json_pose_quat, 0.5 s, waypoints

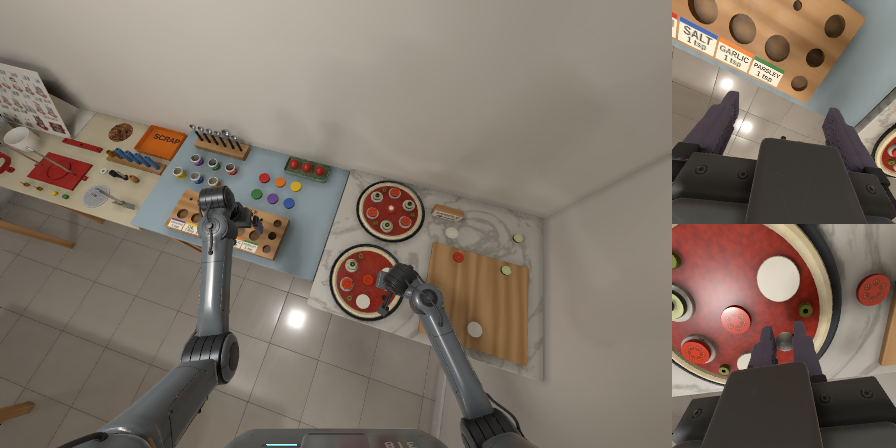R 341 -176 908, 7 -3 -100, -26 -96 1, 21. L 510 303 1007, 0 0 -100, 0 -100 0, 94. Base. Head 0 68. Camera 217 0 1782, 37 0 -93, 0 -100 0
{"right": {"position": [0.341, -0.176, 0.908], "rotation": [0.008, 0.991, -0.132, 0.034], "gripper": 0.021}, "left": {"position": [0.510, 0.303, 1.007], "rotation": [0.000, -1.000, 0.000, 0.000], "gripper": 0.094}, "base": [0.000, 0.000, 0.000], "head": [0.000, 1.188]}

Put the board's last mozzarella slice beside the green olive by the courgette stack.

{"right": {"position": [0.374, -0.118, 0.894], "rotation": [-0.001, 0.999, -0.033, 0.034]}}
